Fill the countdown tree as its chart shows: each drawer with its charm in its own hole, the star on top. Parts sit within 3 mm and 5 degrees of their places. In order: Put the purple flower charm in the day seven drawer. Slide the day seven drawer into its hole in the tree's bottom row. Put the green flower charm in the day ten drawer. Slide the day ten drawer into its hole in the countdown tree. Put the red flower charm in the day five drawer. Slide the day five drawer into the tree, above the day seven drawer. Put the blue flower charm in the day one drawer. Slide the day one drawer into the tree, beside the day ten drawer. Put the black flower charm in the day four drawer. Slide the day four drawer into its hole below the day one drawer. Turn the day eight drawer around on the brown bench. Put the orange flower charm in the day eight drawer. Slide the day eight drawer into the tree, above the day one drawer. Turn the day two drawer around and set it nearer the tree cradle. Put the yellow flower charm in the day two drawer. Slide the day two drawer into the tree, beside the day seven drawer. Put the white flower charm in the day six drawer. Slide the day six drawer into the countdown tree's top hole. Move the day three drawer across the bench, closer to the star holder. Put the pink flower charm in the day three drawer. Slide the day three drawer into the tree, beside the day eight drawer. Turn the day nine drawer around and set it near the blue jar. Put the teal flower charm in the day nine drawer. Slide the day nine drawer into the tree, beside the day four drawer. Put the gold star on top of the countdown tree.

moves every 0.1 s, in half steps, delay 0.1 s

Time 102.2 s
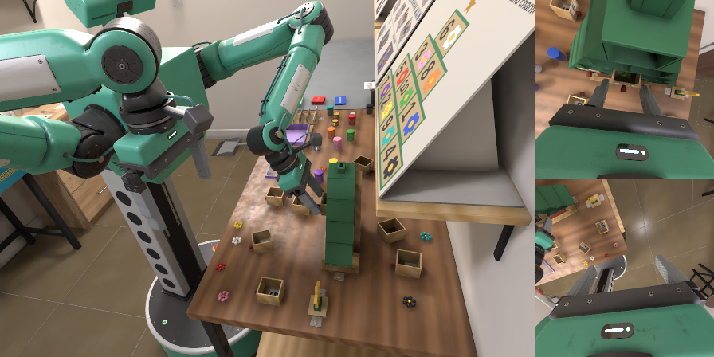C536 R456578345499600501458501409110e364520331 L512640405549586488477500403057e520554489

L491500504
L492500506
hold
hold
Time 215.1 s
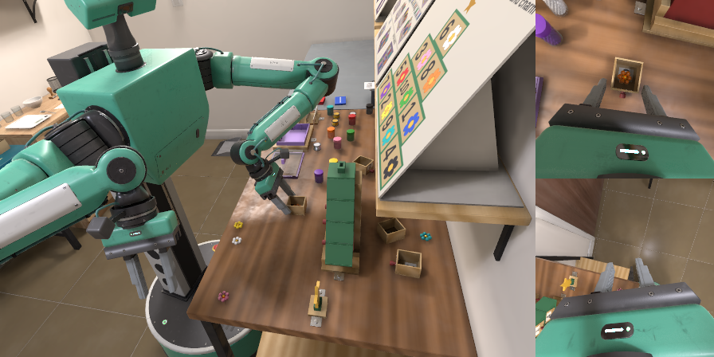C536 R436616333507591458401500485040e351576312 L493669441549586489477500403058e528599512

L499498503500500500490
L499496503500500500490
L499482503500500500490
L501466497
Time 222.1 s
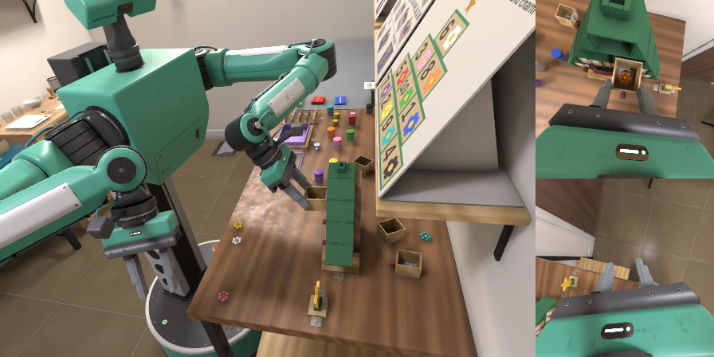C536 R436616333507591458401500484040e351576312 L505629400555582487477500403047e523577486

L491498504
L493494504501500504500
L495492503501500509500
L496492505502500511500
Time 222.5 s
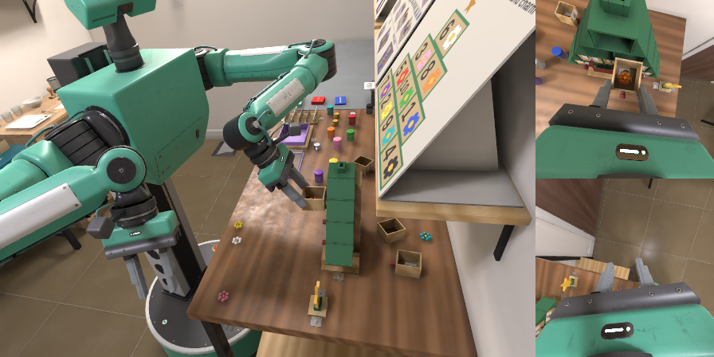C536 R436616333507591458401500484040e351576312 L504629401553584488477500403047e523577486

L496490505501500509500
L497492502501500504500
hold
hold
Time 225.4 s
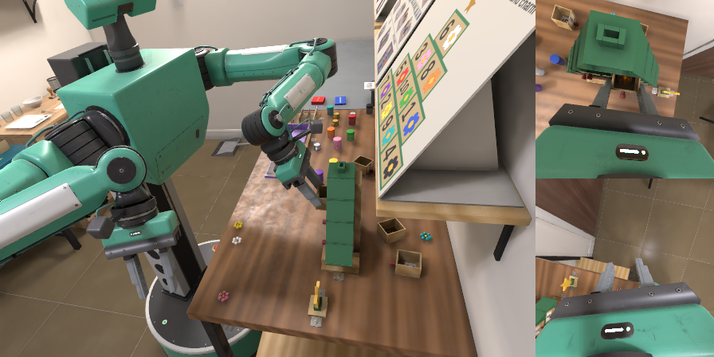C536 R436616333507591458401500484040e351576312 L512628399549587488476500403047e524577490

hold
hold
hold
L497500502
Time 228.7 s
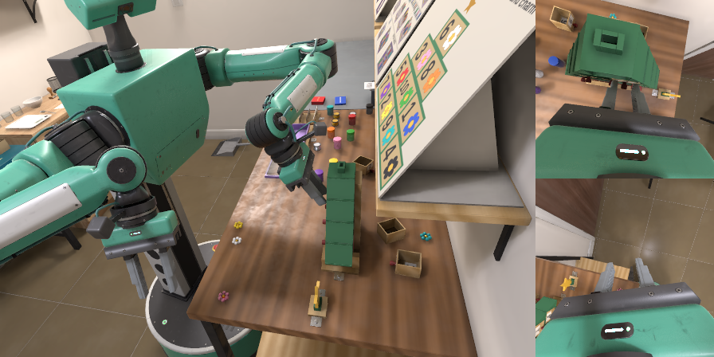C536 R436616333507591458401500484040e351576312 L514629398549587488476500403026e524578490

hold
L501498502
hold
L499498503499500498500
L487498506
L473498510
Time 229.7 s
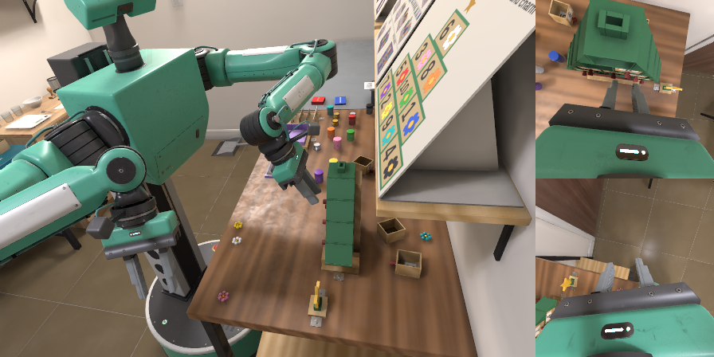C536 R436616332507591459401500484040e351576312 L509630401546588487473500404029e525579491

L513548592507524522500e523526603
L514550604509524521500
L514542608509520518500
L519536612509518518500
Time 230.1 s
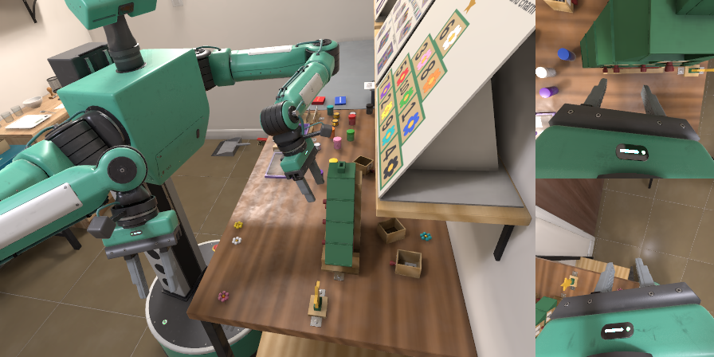C536 R437616333507591458401500484040e351576312 L512640419530594486457500410064e529585513

L531530609507516514500
L545528604508514512500e488504616
L559526600508512509500
L569524593508510509500
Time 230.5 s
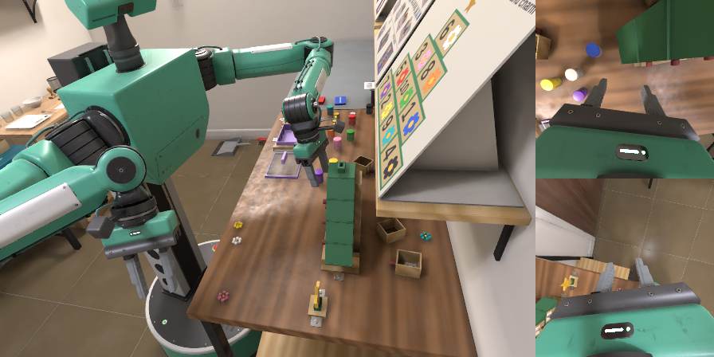C536 R436616333507591458401500484040e350576312 L518647442517598488445500416064e528588539

L575526587507510510500
L580526584506510508500
L580528581507510507500
L582528580509510506500e483498543
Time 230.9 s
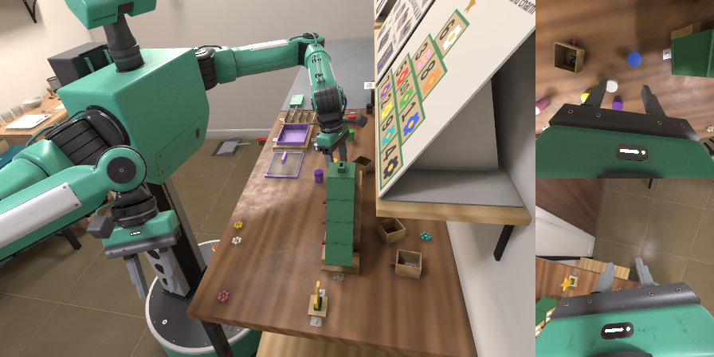C536 R436616333507591458401500484040e350576312 L534653461510599492439499421064e523590558

L580526574509512506500
L574524568507512507500
L552520549507510507500
L530512531506508506500
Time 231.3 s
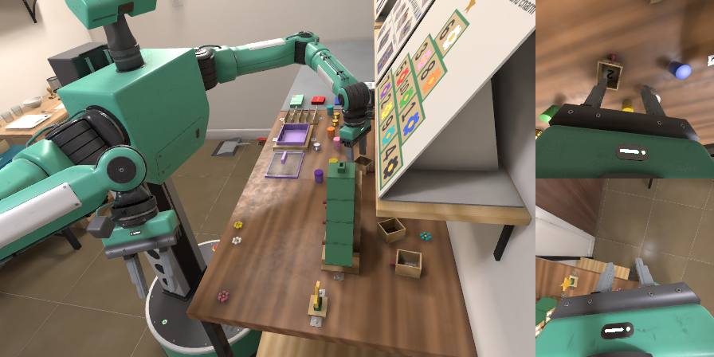C536 R436616333507591458401500484040e351576312 L552659478503600497432499427064e519590566

L512504514
L503500505502502499500
hold
hold
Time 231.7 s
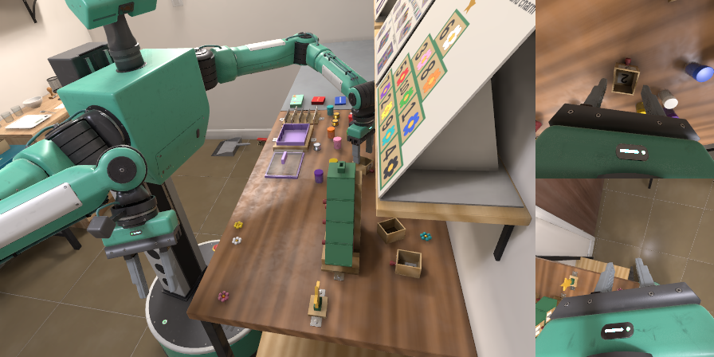C536 R437616333507591458401500484040e351576312 L556661482500600499429499429064e519591566

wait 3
L497498499
hold
L497498499
hold
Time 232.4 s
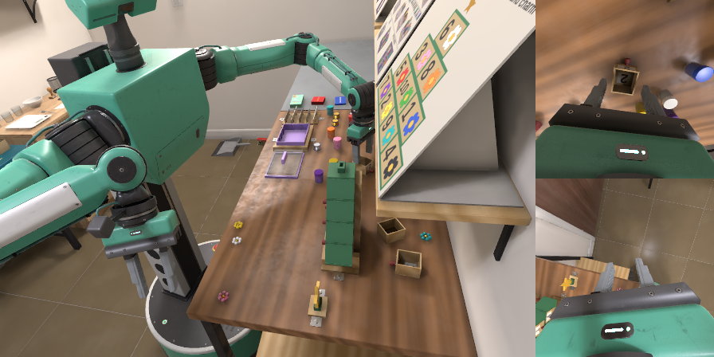C536 R436616333507591458401500485040e351576312 L556661481500600500429500430064e519591566

hold
L499516503
L501534502501498502500
L501538502
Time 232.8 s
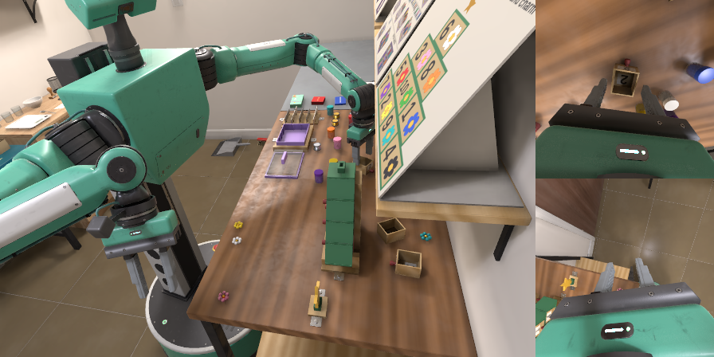C536 R436616333507591458401500484040e351576312 L556664482500600500429500429064e519591566

L500530500500500500500
L498516501
L498502501499500498460
L498498501499500498460
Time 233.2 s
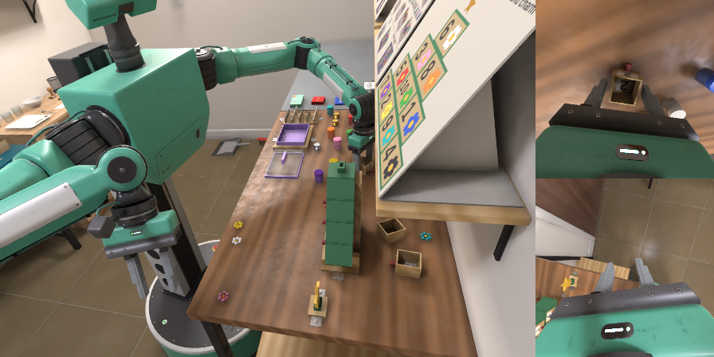C536 R436616333507591458401500484040e351576312 L556669481500600500430500429064e520594565

L498498501500500500460
L498500501500500500490
L498496501500500500490e502492499
L498484501500500500490
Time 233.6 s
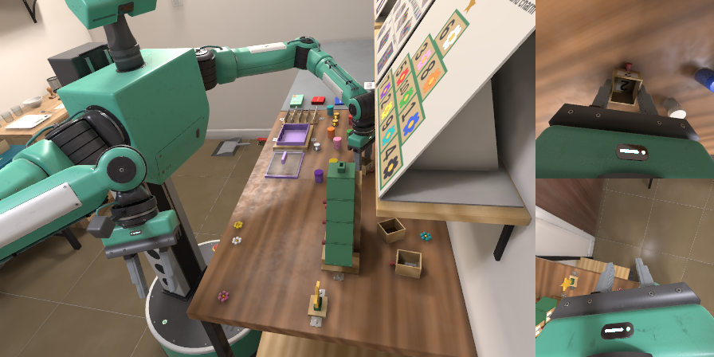C536 R436616333507591458401500485040e351576312 L556669481500600500430500429047e520594565

L498470501500502500500
L489468498500516500500
L477468494500530500500
L456462484500546500500
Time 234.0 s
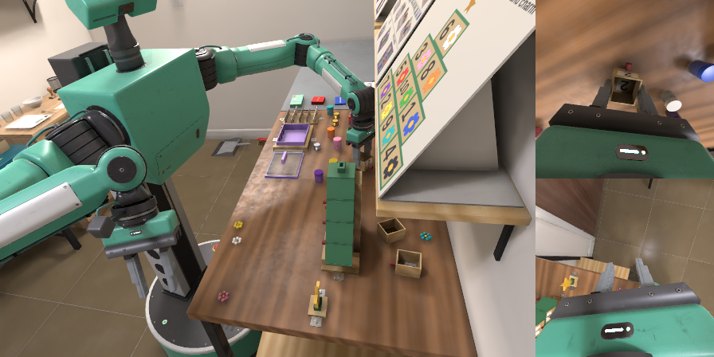C536 R436616333507591458401500485040e351576312 L555664481500600500424500435047e520592565

L436454473500558500500
L423450467501566502500e506478491
L416450464501568502500e509476484
L417456462501568502500e512482475
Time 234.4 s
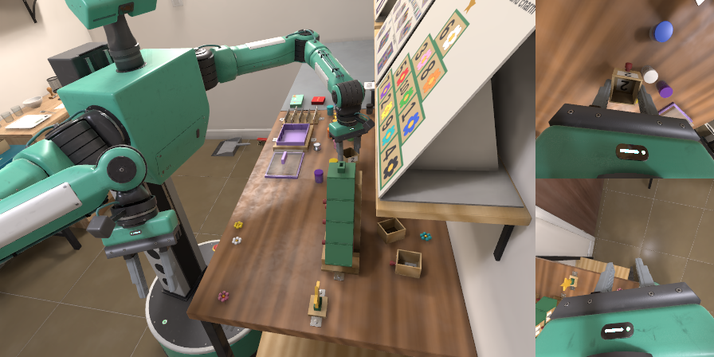C536 R436616333507591458401500485040e351576312 L541654475500600500403500475047e520588565

L423464460500568500500e513488470
L433472460500568500500e515490461
L440480461500568500500e516492458
L447492463501568502500e515498461
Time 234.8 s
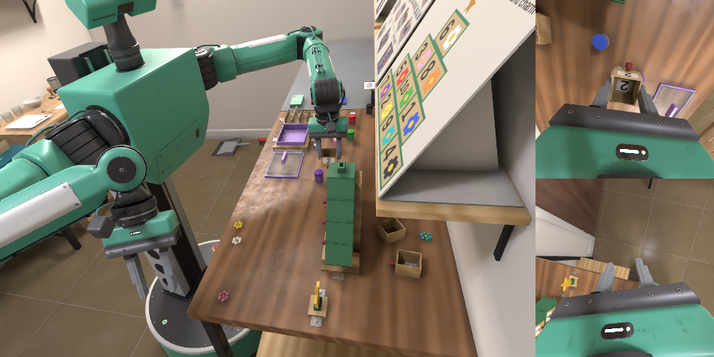C536 R436616333507591458401500485040e351576312 L525647466500600500404500527047e523584559

L451500463501568502500e515502454
L454510463500568500500e514506452
L458516466498568501500e511508459
L459520467498568501500
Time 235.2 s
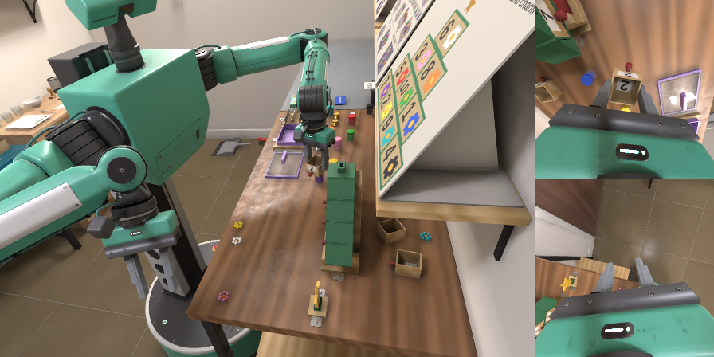C536 R436616333507591458401500484040e351577312 L515648457500600501430500571047e526584550

L457524468500568500500
L456530469500568500500
L456528469499568498500
L455528472500566500500
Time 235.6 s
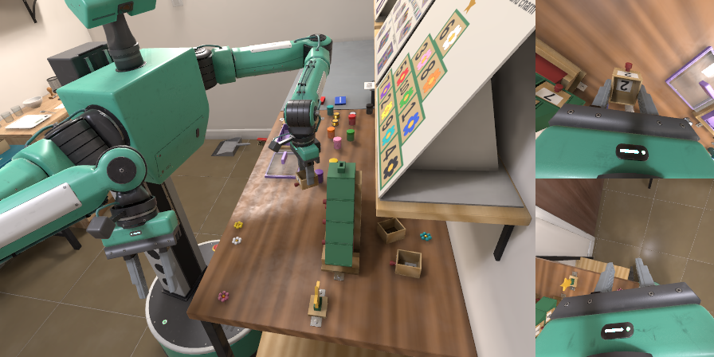C536 R436616333507591458401500485040e351576312 L506654450500600500475499597047e528587540

L459528474500562500500e506512458
L471524481498550501500e503504469
L482522491498536501500e500508478
L491534497500520500500
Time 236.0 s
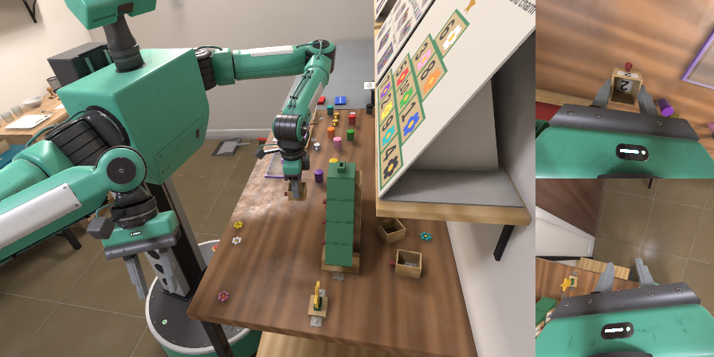C536 R436616332507591458401500484040e351576312 L498660444500600500518500598047e529590531

L497546502
L498538504
L499524503
L498510501
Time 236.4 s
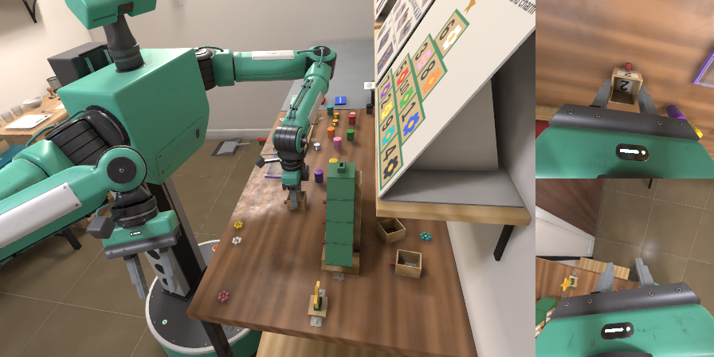C536 R436616333507591458401500484040e351576312 L497668444500600501523499597047e529594529

L498502501499500498513
hold
hold
hold
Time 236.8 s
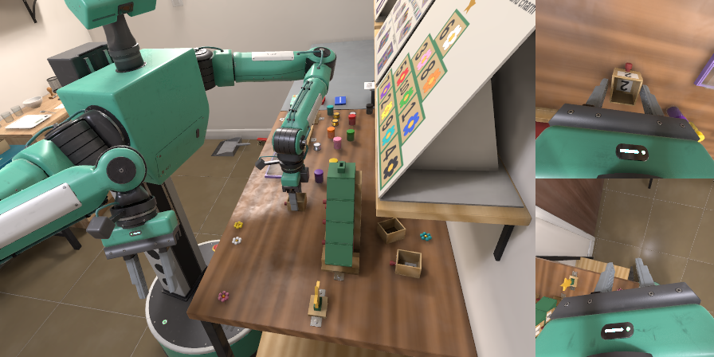C536 R436616333507591458401500485040e351576312 L497669444500600500523500597060e529595529

hold
hold
L499498503
hold
L501498504
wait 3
L499484503
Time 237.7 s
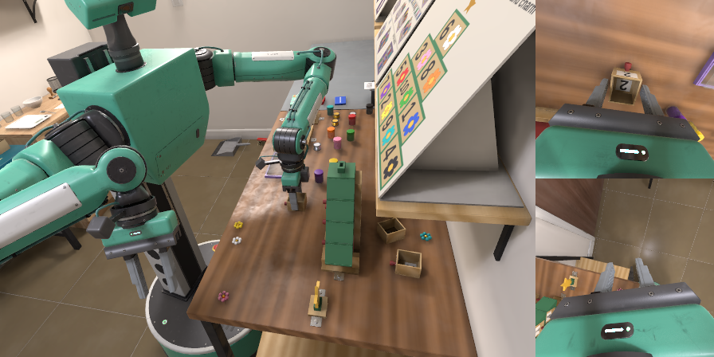C536 R436616333507591458401500484040e351576312 L498669444500600500523500597060e529595529

L498470501498500501500
L493464500498498501500
L482464498500494500479
L452472489500488500500
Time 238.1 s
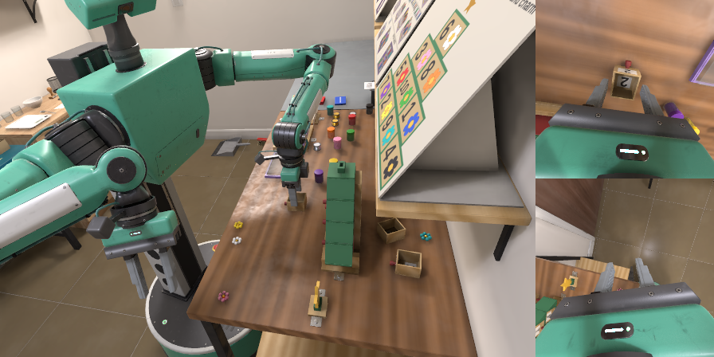C536 R436616333507591458401500484040e351576312 L497664444500600500522500597060e529593530

L422484480500482500500
L403494473500472500500e497510420
L397500468500464500500
L393504465498460501500
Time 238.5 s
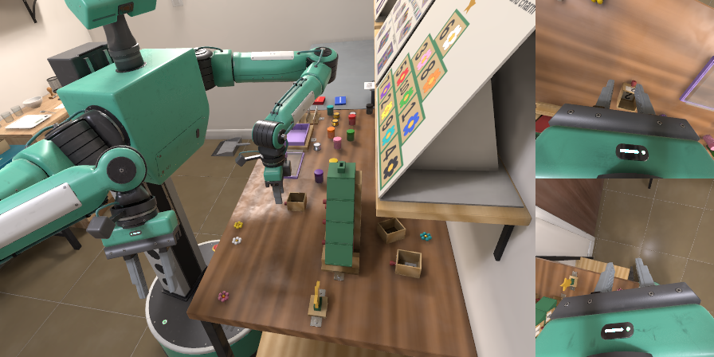C536 R436616333507591458401500485040e351576312 L482660440500600500508500600039e529593518

L394506467498458501500
L402506469500462500500
L415504473500468500500
L440502482498478501500
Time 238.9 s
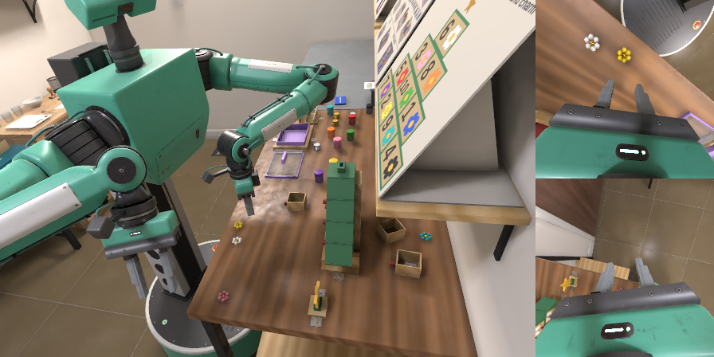C536 R436616333507591458401500485040e351576312 L460662432500600500478500598039e525600497

L466502492498486501500
L484500498
hold
hold
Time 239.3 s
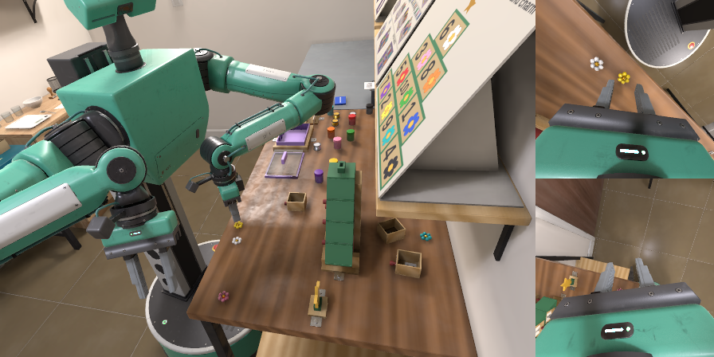C536 R436616333507591458401500484040e351576312 L451662428500600499467501594039e522603488

hold
hold
L501510502501498502500
L503524501
L503536501
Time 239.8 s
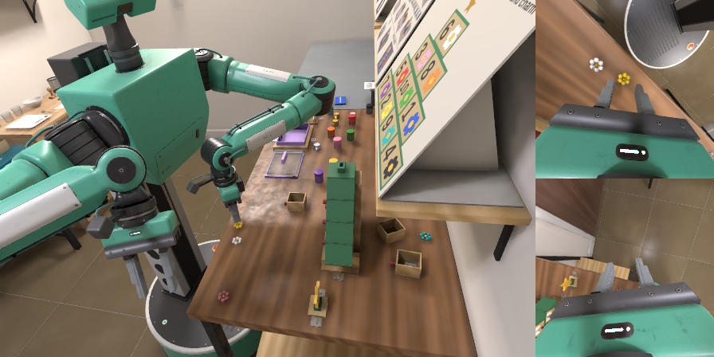C536 R436616333507591458401500485040e351576312 L451664428499600500466500594039e522604489

L503542501
L501534502500498500500
L498522501
L498510501
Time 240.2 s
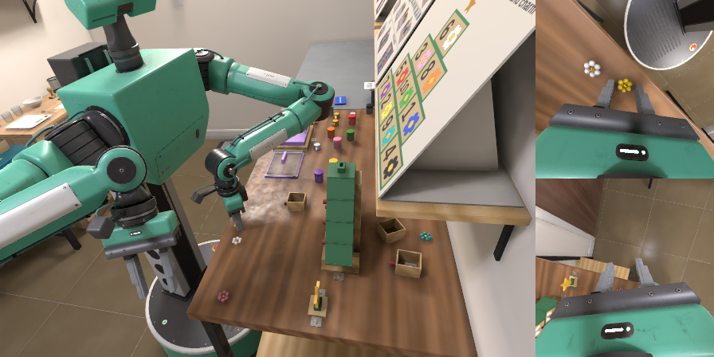C536 R436616333507591458401500484040e351576312 L452672428499600500465499594039e521609490

L499502503499500498461
hold
hold
hold
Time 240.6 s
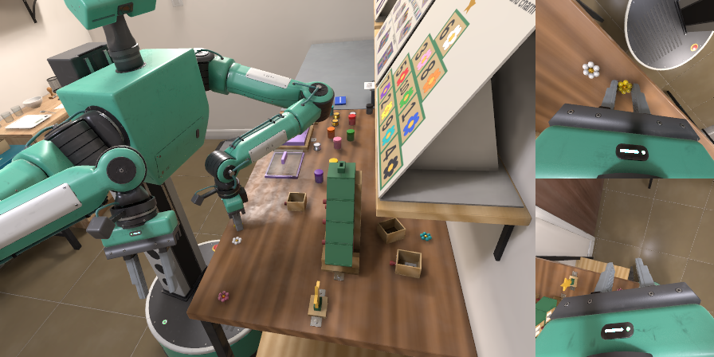C536 R436616333507591458401500485040e351576312 L452673428500600500465500594027e521609490

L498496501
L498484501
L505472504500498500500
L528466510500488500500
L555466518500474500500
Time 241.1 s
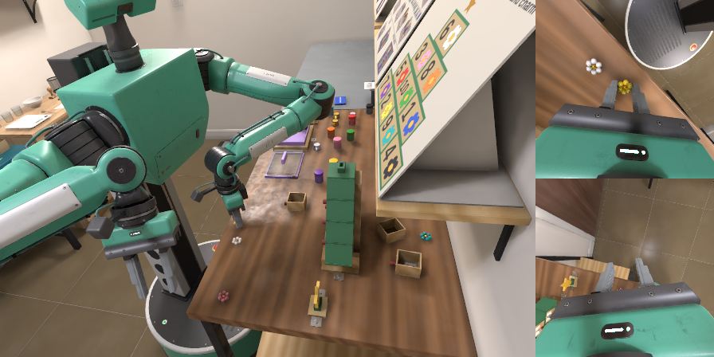C536 R436616333507591458401500485040e351576312 L452670428500600500465500594027e521608490

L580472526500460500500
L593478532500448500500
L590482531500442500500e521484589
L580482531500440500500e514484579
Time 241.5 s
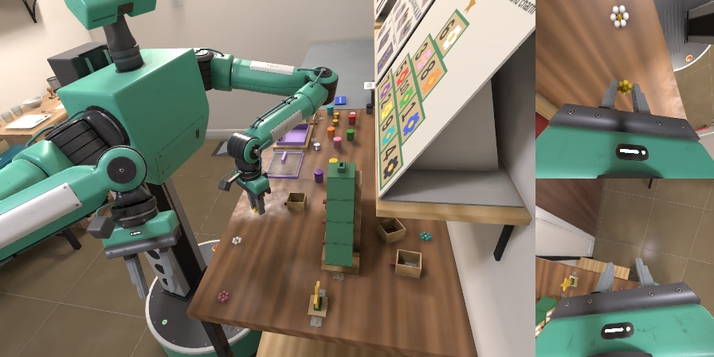C536 R437616333507591458401500484040e351576312 L471663434500600500435500576028e526604505

L581480532500440500500e508484574
L583482534500442500500
L580488533500448500500
L571496527500458500500
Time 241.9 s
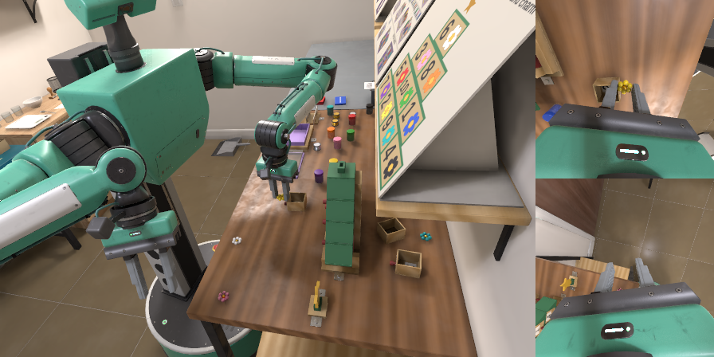C536 R436616333507591459401500484040e351576312 L489660441499600500409499541027e528600523

L545506518500474500500
L522512512501484497500
L509508506
hold
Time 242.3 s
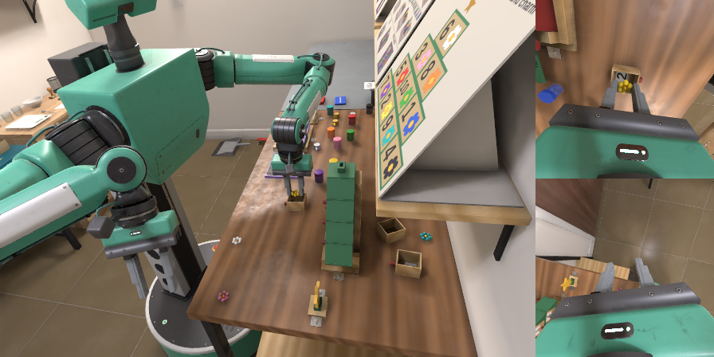C536 R436616333507591458401500484040e351576312 L498662444500600500403500523027e528601531

hold
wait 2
L498500501
L497504499
L497506499498502501500
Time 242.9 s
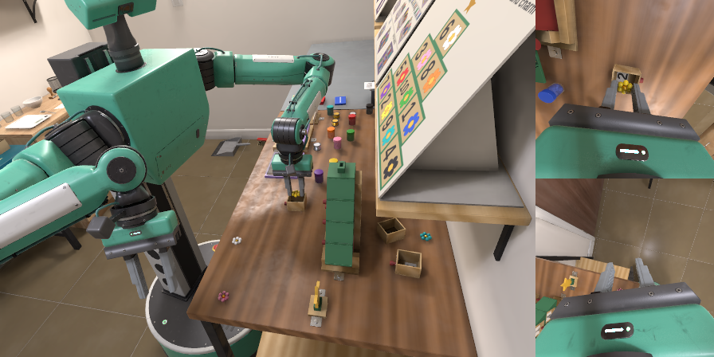C536 R436616333507591458401500485040e351576312 L498662444500600500403500523027e528601531

L498508501
L499510503
L499510503
L499508503
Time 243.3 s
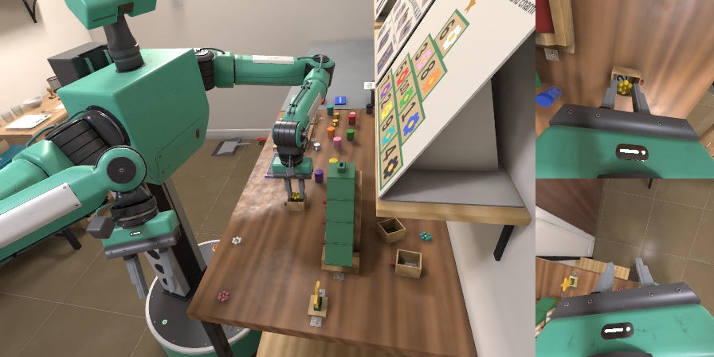C536 R436616333507591458401500485040e351576312 L498664444499600500403500524027e528602531

L499508503
L499510503
L499510503
L498510501
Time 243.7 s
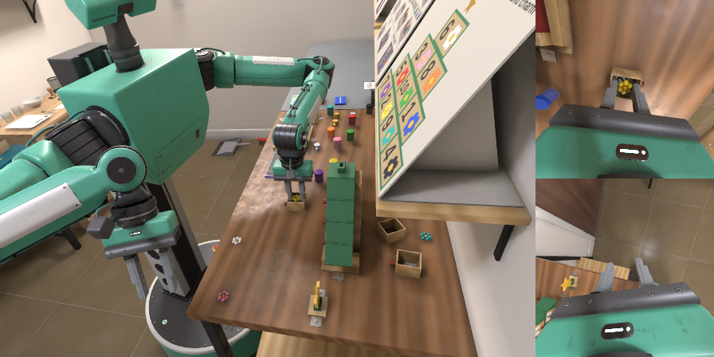C536 R436616333507591458401500484040e351576312 L498666444500600500403500524027e527603532

L498510501
L499510503
L499508503
L499508503
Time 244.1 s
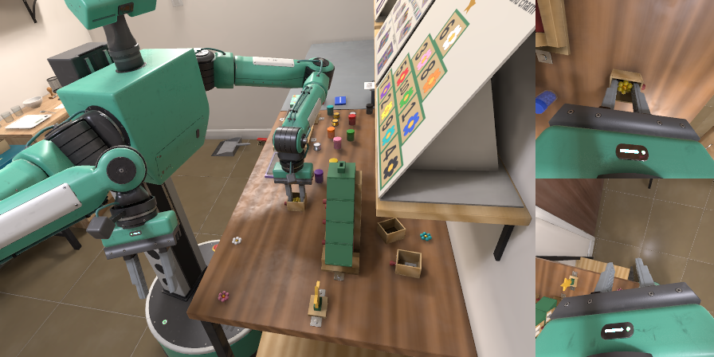C536 R436616333507591458401500484040e351576312 L498668444500600500403500524027e527605531

L498510501
L498506501500500500510
L499502503500498500506
hold
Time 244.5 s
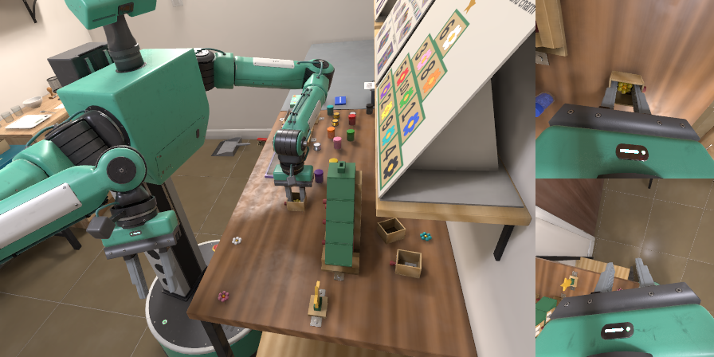C536 R436616333507591458401500484040e351576312 L497671444499600500403499524029e527606531

L499500503500500500500
hold
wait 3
L499498503500500500494
hold
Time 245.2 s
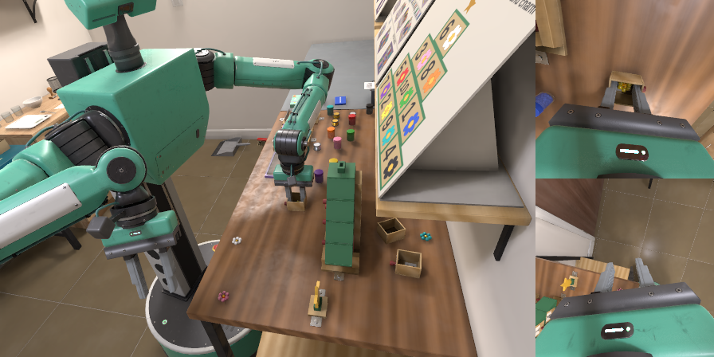C536 R436616333507591458401500485040e351576312 L497671444499600500403499523025e527606531

hold
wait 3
L498482501499500498500
L498464501
L499458503497496499500
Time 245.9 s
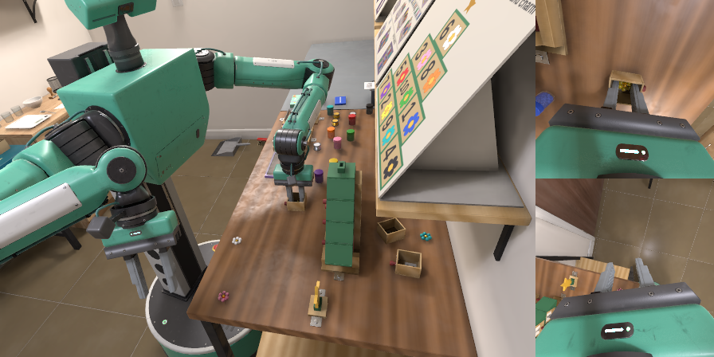C536 R436616333507591458401500484040e351576312 L497669444500600500403500523023e527605531

L498462501496488501540
L494474502490470499540e500492514
L491484501484452501533e496504527
L490492499479440502500e493516533
